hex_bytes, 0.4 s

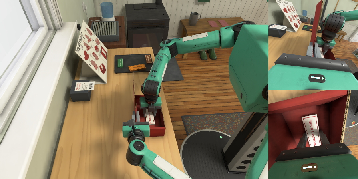R 78 818 626, 0 100 0, 100 0 4, 46. L 1 671 515, -1 17 99, 100 -1 1, 5. Base. Camera 836, -1 70 71, 100 1 0

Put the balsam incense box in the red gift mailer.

8228215888047F97FD78E800800800800800800FFF800800800
